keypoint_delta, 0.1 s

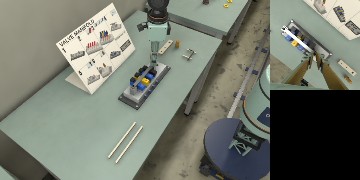R 95 738 789, -1 100 -1, 3 1 100, 16. Camera 1733, 0 78 63, 100 0 0

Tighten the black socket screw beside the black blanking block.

R500501499506499494494499509
